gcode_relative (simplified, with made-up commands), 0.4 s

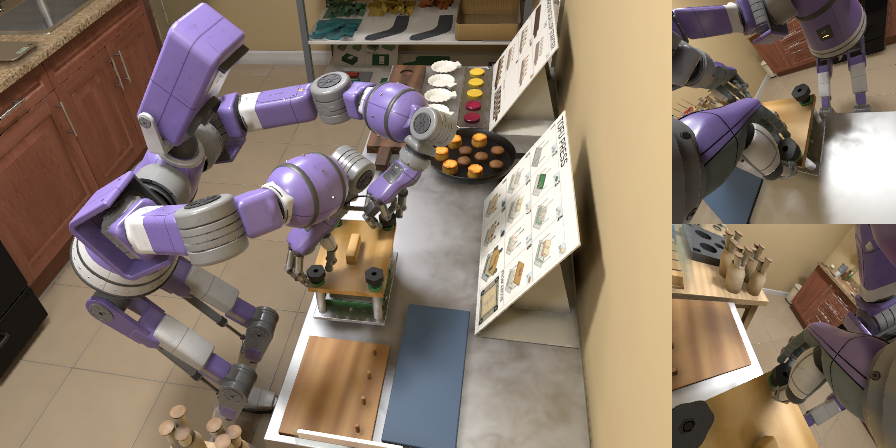R 427 -165 130, 1 0 -100, -77 -63 -1, 38, tips 13 19 124, 24 72 126, 6 72 126, -10 43 56. L 538 14 130, 0 1 -100, 78 62 1, 38, tips 15 -19 124, 24 -72 125, 6 -72 125, -10 -43 56. Base. Camera 728 -914 936, -24 72 -65, 97 23 -10

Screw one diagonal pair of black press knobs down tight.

T1 G91 G1 X0.1 Y-0.4 Z0.1 A0.0 B0.3 C46.2 S44.0
T1 M100 (thumb) 1.1 0.0 0.0
T1 M100 (index) 0.0 1.4 0.2
T1 M100 (middle) 0.0 1.7 -0.5
T1 M100 (ring) 0.0 -1.5 7.0
T2 G91 G1 X0.2 Y0.2 Z0.0 A-0.2 B0.0 C46.6 S42.9
T2 M100 (thumb) -0.1 -1.1 0.4
T2 M100 (index) 0.0 -1.4 0.0
T2 M100 (middle) 0.0 -1.1 0.0
T2 M100 (ring) 0.0 2.4 6.7
